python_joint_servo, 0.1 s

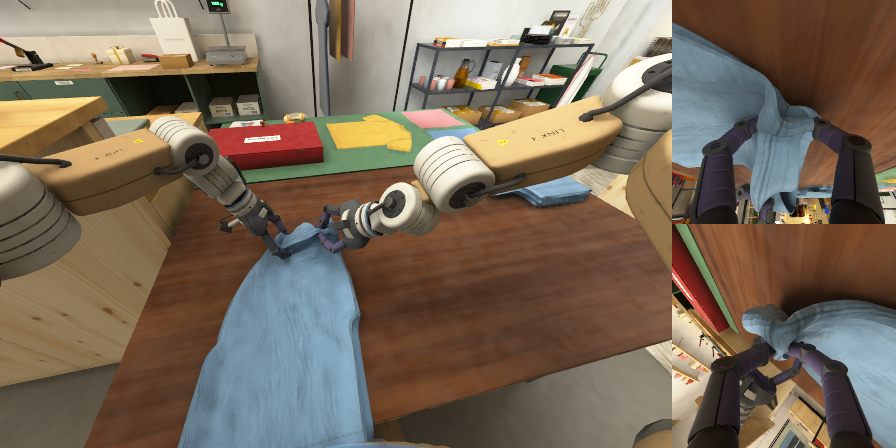R joints 113 26 -115 120 -35 -28 -16, 472 -48 881, 55 49 -67, -77 0 -64, 3, tips 0 -13 144, 0 6 142. L joints 98 5 -98 52 -66 24 -37, 511 40 817, 0 -43 -90, 100 1 0, 43, tips 0 31 146, 0 -28 146. Torso joints 376. Base. Camera 117 -16 1249, 71 -13 -69, -18 -98 0
right.servo_j([1.981, 0.461, -2.000, 2.087, -0.607, -0.486, -0.287])
right.gripper.move(0.003)
right.move_thumb(0.000, -0.013, 0.144)
right.move_index(0.000, 0.006, 0.142)
left.servo_j([1.712, 0.089, -1.714, 0.914, -1.151, 0.427, -0.640])
left.gripper.move(0.043)
left.move_thumb(0.000, 0.031, 0.146)
left.move_index(0.000, -0.028, 0.146)
torso.move(0.376)
base.move(0.000, 0.000, 0.000)

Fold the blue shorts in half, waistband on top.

right.gripper.move(0.000)
right.move_thumb(0.000, 0.013, 0.129)
right.move_index(0.000, -0.027, 0.120)
left.servo_j([1.707, 0.102, -1.704, 0.944, -1.151, 0.405, -0.630])
left.gripper.move(0.013)
left.move_thumb(0.000, 0.015, 0.142)
left.move_index(0.000, -0.007, 0.140)
